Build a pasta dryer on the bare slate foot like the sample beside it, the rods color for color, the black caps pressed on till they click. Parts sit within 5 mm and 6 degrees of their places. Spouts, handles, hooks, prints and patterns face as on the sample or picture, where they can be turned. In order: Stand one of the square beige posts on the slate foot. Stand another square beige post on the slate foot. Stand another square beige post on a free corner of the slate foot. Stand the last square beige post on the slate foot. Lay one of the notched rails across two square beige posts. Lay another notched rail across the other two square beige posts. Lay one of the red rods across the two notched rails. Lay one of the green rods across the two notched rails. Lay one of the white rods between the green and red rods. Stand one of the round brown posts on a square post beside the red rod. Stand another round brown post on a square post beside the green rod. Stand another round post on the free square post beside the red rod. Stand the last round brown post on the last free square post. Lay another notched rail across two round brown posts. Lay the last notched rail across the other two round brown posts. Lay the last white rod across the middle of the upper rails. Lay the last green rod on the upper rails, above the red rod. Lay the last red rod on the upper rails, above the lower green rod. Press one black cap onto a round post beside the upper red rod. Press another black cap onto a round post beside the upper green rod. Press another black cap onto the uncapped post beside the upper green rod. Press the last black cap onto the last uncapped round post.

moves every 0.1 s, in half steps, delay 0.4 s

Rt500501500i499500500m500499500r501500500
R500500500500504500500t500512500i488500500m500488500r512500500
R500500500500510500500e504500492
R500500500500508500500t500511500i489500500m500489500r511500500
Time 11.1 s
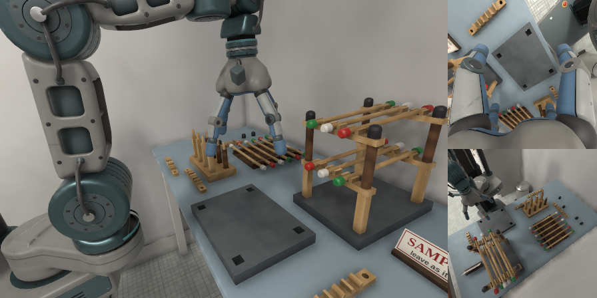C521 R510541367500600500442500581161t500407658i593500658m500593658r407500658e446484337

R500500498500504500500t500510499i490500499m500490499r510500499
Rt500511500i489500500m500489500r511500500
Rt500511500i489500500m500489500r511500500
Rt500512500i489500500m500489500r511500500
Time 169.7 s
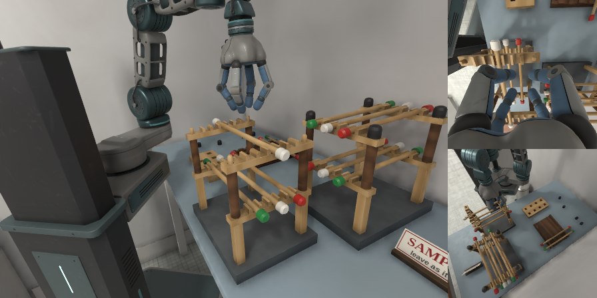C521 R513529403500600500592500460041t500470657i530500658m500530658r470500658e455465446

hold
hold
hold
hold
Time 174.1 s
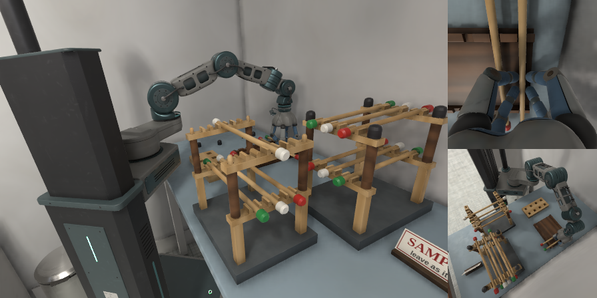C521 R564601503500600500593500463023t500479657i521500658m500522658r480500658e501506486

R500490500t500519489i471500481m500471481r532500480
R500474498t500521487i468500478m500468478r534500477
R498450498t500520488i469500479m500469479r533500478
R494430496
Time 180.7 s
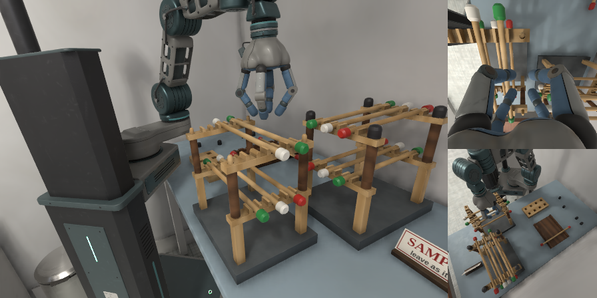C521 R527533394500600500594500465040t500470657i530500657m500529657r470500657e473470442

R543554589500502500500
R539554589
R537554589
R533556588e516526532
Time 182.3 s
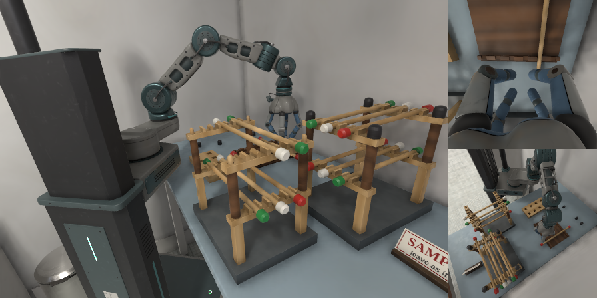C521 R555581473500600500593500464040t500470657i530500657m500529657r471500657e489487472

R497530562
R497524546
R498516526
R500512510
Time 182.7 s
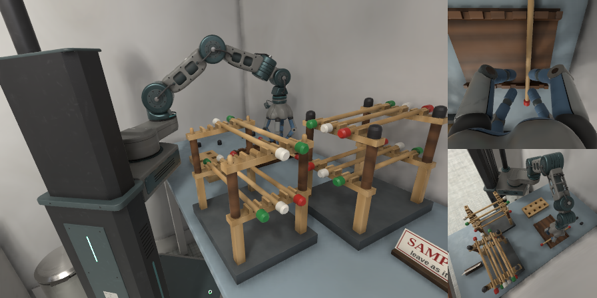C521 R555590492499600500593500463040t500470657i530500657m500529657r471500657e492494481

hold
hold
hold
hold
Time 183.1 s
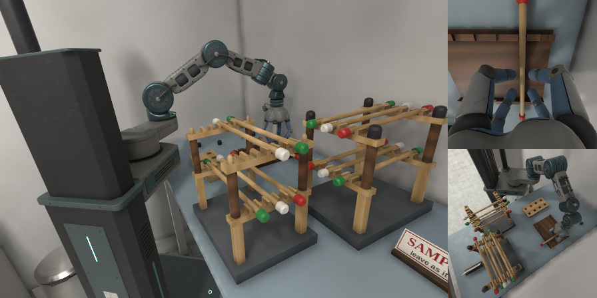C521 R555595499500600500593500463040t500470657i530500657m500529657r471500657e492496484

R500516500t500504500i496500500m500496500r505500500e500514502
R500530500
R500530500t500504500r505500500
R502520498t500504500i496500500m500496500r505500500
R500512500t500504500i496500500m500496500r505500500
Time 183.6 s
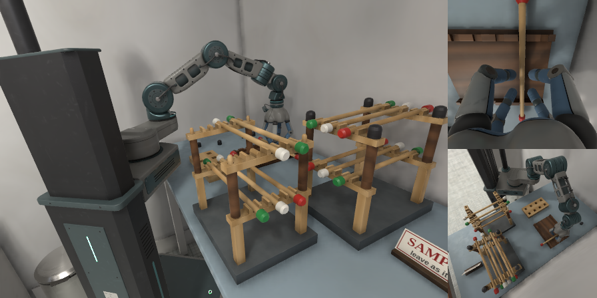C521 R555595499500600500593500463040t500470657i530500657m500529657r471500657e492498484

Rt500504500m500496500r505500500
R500502500t500505500i496500500m500496500r505500500
Rt500504500i496500500m500496500r505500500
R500500500t500505500i496500500m500496500r505500500
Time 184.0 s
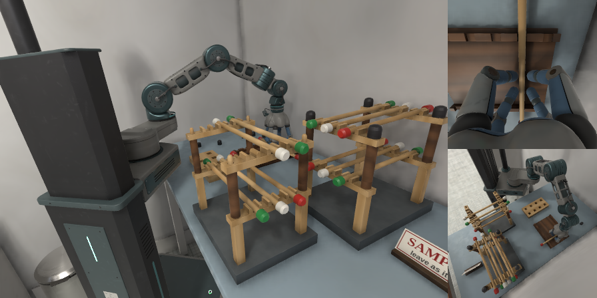C521 R555601499500600500593500463030t500476657i525500657m500525657r477500658e494500485

Rt500499500i499500500m500501500r500500499
R500490500t500507496i489500494m500488494r513500493
R500474500t500515491i477500487m500476486r525500485
R500450498t500522487i468500480m500467479r533500478
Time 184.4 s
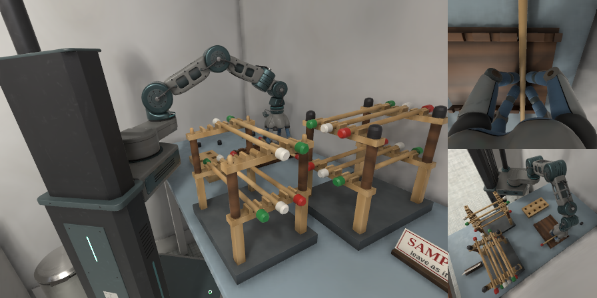C521 R555601499500600500593500463021t500481657i521500657m500521657r481500658e494500485

R498428496t500520489i471500481m500469480
R496410492t500518489
R492398488
R490394478t500518490i472500482
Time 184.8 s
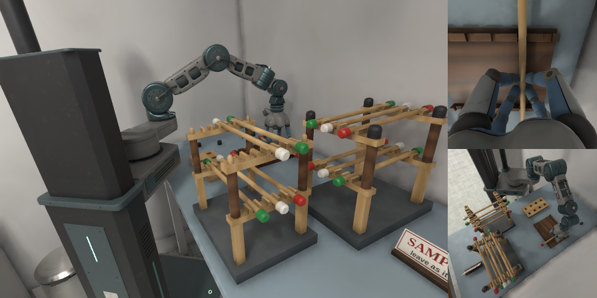C521 R555597499500600500593500463017t500483656i519500656m500519656r484500657e492497484

R486396468
R481402456
R477408448
R471418436
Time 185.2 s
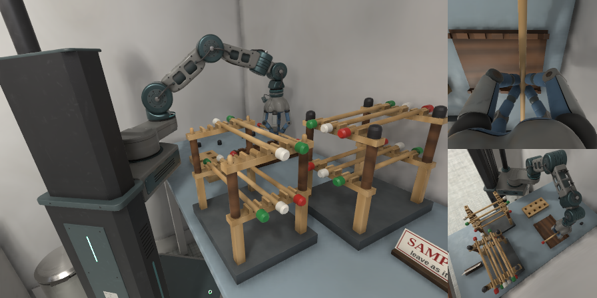C521 R554577497500600500593500464015t500484655i518500656m500518656r484500656e486487482

R467426425
R463436417
R461446411
R459456407500498502500
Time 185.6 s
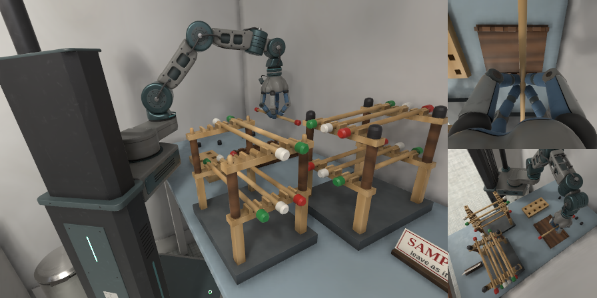C521 R549556487501600500593500464015t500484655i518500656m500518656r484500656e477477476

R459462405
R457468403
R457472401
R455476401
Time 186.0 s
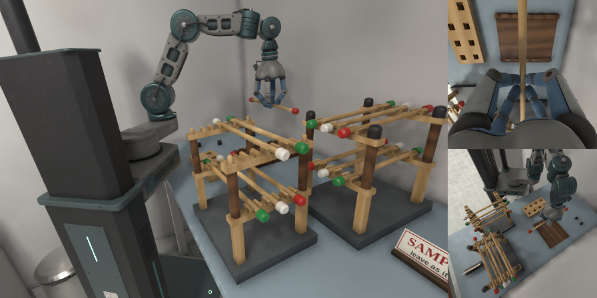C521 R541543469500600501593500464015t500484655i518500656m500518656r484500656e468470469

R455480401498498500500
R456482399
R456484399
R458486399
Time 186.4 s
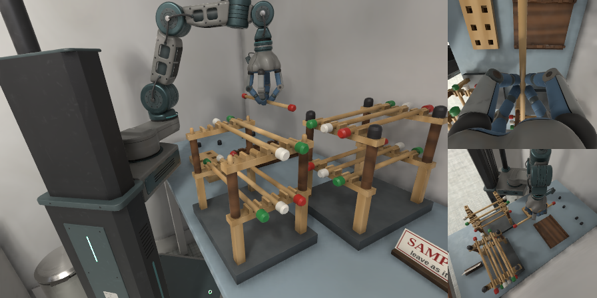C521 R532536448500600501593500464015t500484655i518500656m500518656r484500656e461466464

R458488399
R455490401e504506472
R456492399
R455496401
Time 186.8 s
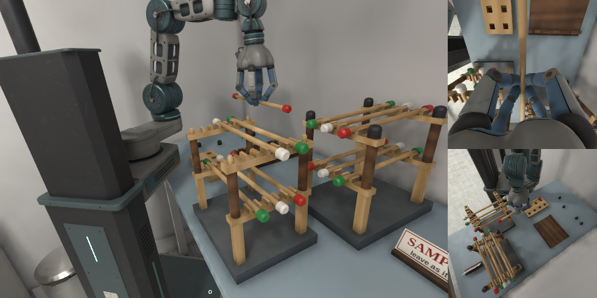C521 R522532426501600500594499465015t500484655i518500656m500518656r484500656e458465459

R458498399
R456500399500498502500
R455502401
R461508409
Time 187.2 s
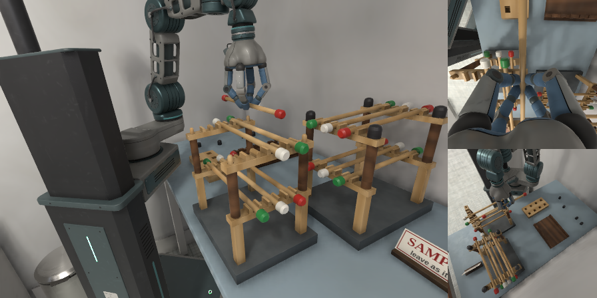C521 R512530404501600500594499465015t500484655i518500656m500518656r484500656e459465452

R467512421498500500500
R473518442t500517490i472501482m499469479r531501479
R481522460
R490518478
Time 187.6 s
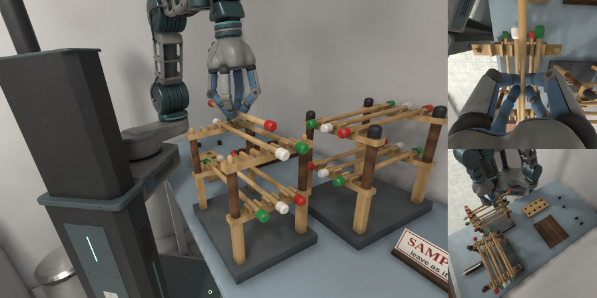C521 R502531383500600501594500466015t500484655i518500656m500518656r484500656e463467441

R498512494
R500506500
hold
hold
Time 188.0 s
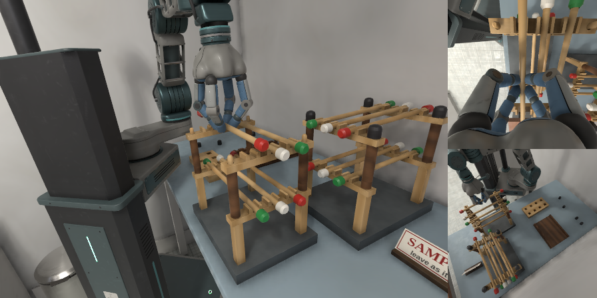C521 R497535371500600500594500466015t500484655i518500656m500518656r484500656e465468435

R500506502
R498512502
R498516500
R500518500
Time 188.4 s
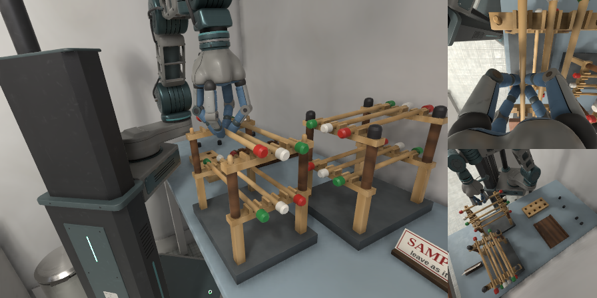C521 R497536371500600500594500466015t500484655i518500656m500518656r484500656e465469435

R500516500
R500512500
R500506500
hold
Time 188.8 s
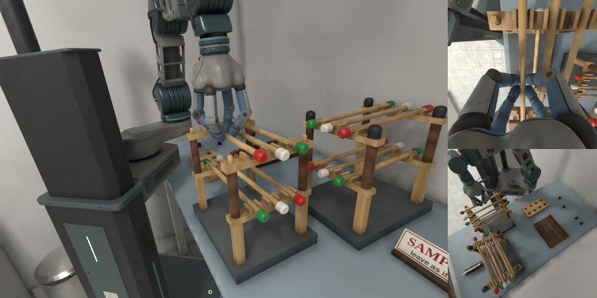C521 R497539371500600500594500466015t500484655i518500656m500518656r484500656e465469435

hold
R500502500t500509496i485501492m499483491r517501491
R500504500t500499500i501500500m500499500r500500499
R500502500t500498500i502500500m500502500r498500500
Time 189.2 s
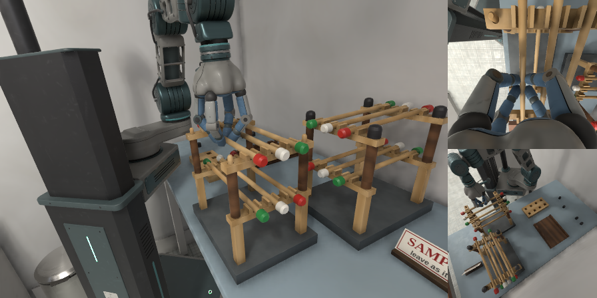C521 R497541371500600500594500466016t500483656i518500656m500518656r484500657e465469435

R500500500t500496500i504500500m500504500r496500500
R500490500t500492500i508500500m500508500r490500500
R500478500t500489501i510500501m500510500r488500500
R500462502
R498452510t500496501i503500501m500503501r496500501
R494454530
R487464552500502500500
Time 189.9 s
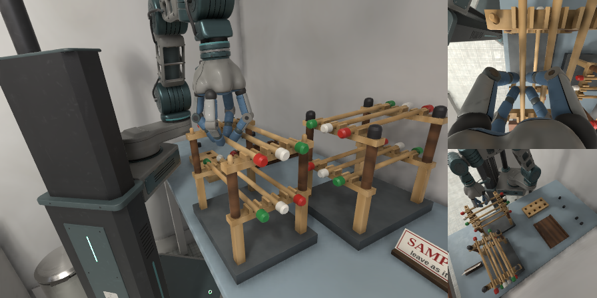C521 R497539371500600500594500466032t500475656i526500656m500526657r475500657e465469435

R481476578
R477488596
R474498604
R474506604502502500500
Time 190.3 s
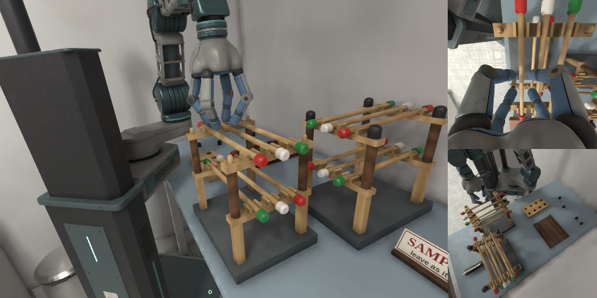C521 R496529377500600500594500466039t500471657i529500657m500529657r471500658e462466441

R474512604
R476514604
R476516604500502502500
R476518602
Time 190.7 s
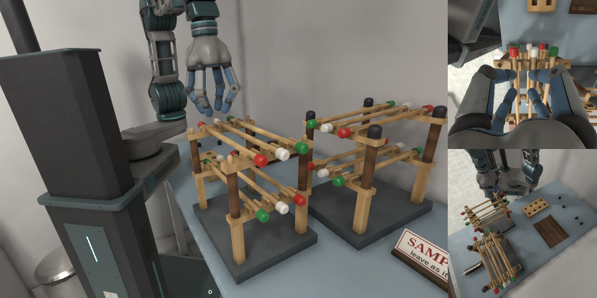C521 R490529399501600499594499465039t500471657i529500657m500529658r471500658e450463459

R476520602
R474522602
R474522602502502500500e422504523
R476524602
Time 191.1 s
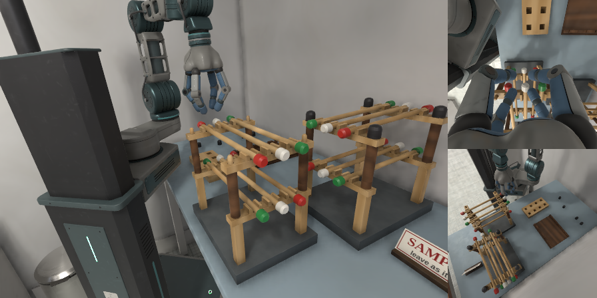C521 R485532421500600499593499464039t500471657i529500657m500529658r471500658e435462473

R476524602
R476526602
R477526600502502500500
R477528600
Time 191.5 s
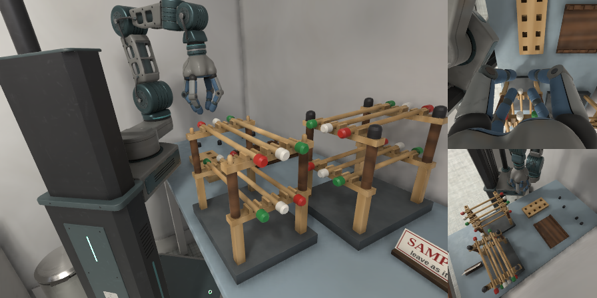C521 R480537443500600499593500463039t500471657i529500657m500529658r471500658e417463479

R477530600
R477530600502502500500
R479532600
R479534600
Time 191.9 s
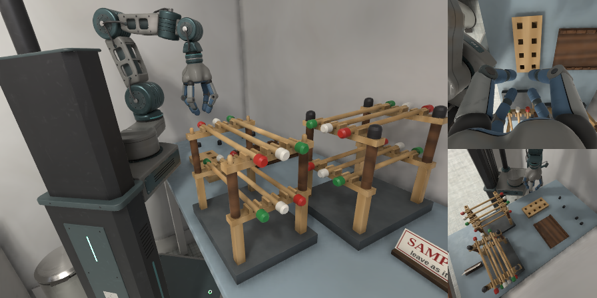C521 R475543465500600499592500462039t500471657i529500657m500529658r471500658e405464476

R479534600
R479536598
R481538598502502500500
R481542598
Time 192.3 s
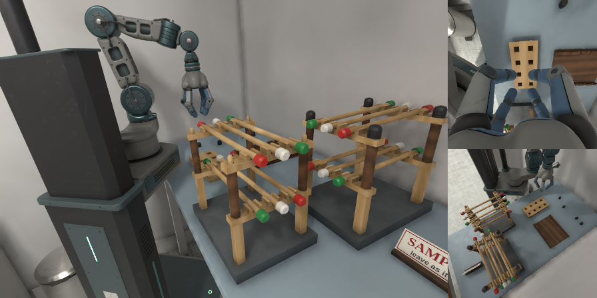C521 R469550487500600499592500461039t500471657i529500657m500529658r471500658e403463470

R481546596
R481550594
R483556590504502500500
R485564586
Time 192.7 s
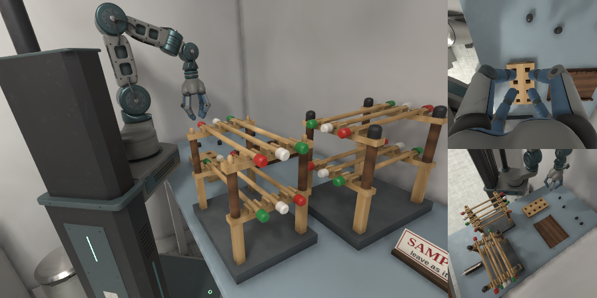C521 R464559508500600498592500460039t500471657i529500657m500529658r471500658e411462473

R487574576
R489582564
R493582544
R498578528
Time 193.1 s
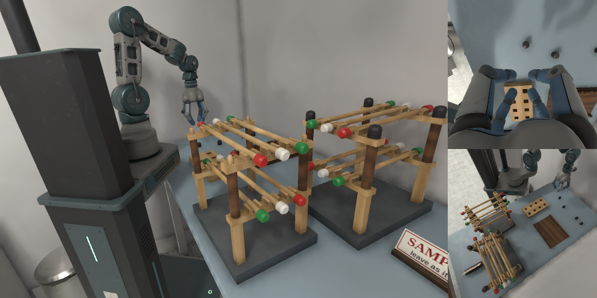C521 R460571527499600499591500459039t500471657i529500657m500529658r471500658e420465484

R500564514
R504550506
R504532502
R502518502
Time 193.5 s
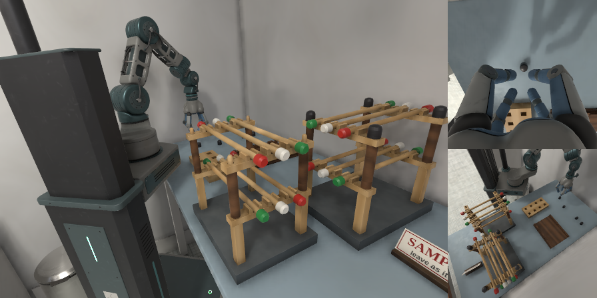C521 R457588538499600499591500459039t500471657i529500657m500529658r471500658e428471498

hold
hold
hold
R502516500t500504500i496500500m500495500r506500500
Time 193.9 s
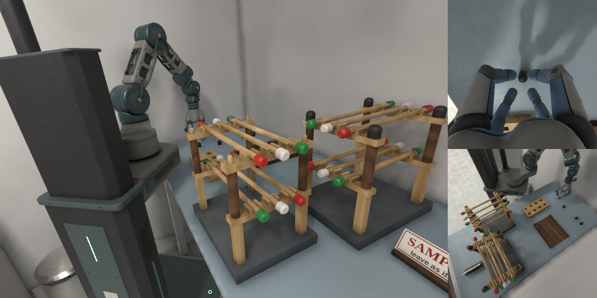C521 R458596539500600500591500459039t500471657i529500657m500529658r471500658e431475502

R502532500
R502534502t500504500i496500500m500495500r506500500
R500524500t500504500i496500500m500495500r506500500
R500512500t500504500i496500500m500495500r506500500
